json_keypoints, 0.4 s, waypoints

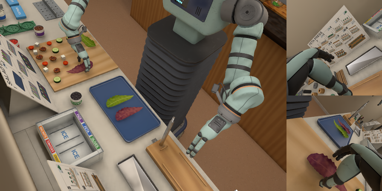R 423 -262 38, 0 0 -100, 14 99 0, 63, tips 12 2 105, 18 77 105, 3 77 105. L 506 402 286, 0 0 -100, -100 0 0, 81, tips 13 10 103, 18 -89 104, 3 -90 105. Base. Camera 963 445 908, -55 -34 -76, -68 71 17
{"right": {"points": [422.6, -262.6, 157.6, 417.2, -303.3, 37.5, 428.7, -221.1, 37.8], "thumb": [12.3, 1.9, 104.9], "index": [17.9, 77.4, 105.4], "middle": [3.2, 77.5, 105.2]}, "left": {"points": [506.7, 401.6, 405.8, 456.0, 401.6, 285.9, 556.6, 401.6, 285.6], "thumb": [12.7, 10.3, 103.3], "index": [17.8, -89.0, 104.3], "middle": [3.4, -89.5, 105.3]}, "base": [0.0, 0.0, 0.000]}

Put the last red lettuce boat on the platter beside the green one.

{"right": {"points": [422.3, -262.7, 144.9, 416.8, -303.4, 24.7, 428.4, -221.2, 25.0], "thumb": [12.3, 1.6, 104.9], "index": [17.8, 77.7, 105.4], "middle": [3.3, 77.7, 105.2]}, "left": {"points": [506.7, 401.6, 405.8, 456.0, 401.6, 286.0, 556.6, 401.6, 285.7]}, "base": [0.1, 0.1, 0.000]}
